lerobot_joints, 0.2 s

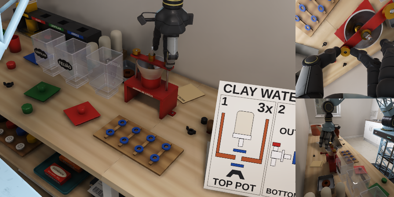R joints -4 36 1 93 -1 51 -40, 771 70 216, -1 0 -100, 70 72 0, 22, tips 0 -22 175, 30 98 176, 0 23 177, -30 94 176. Torso joints 493. Camera 22 -457 728, 62 51 -59, 64 -76 2
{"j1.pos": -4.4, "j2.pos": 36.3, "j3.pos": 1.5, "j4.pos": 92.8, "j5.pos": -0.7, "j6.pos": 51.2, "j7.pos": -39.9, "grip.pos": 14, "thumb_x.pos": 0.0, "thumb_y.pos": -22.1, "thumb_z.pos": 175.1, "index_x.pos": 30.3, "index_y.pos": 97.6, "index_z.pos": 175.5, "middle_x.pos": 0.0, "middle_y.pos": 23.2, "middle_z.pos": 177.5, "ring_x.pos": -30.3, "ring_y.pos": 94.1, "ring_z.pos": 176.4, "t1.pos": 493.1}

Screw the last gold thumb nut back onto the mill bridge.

{"j1.pos": -4.4, "j2.pos": 36.3, "j3.pos": 1.4, "j4.pos": 92.7, "j5.pos": -0.9, "j6.pos": 51.4, "j7.pos": -39.9, "grip.pos": 15, "thumb_x.pos": 0.0, "thumb_y.pos": -22.9, "thumb_z.pos": 175.0, "index_x.pos": 30.3, "index_y.pos": 97.9, "index_z.pos": 175.3, "middle_x.pos": 0.0, "middle_y.pos": 23.8, "middle_z.pos": 177.3, "ring_x.pos": -30.3, "ring_y.pos": 94.0, "ring_z.pos": 176.4, "t1.pos": 493.0}
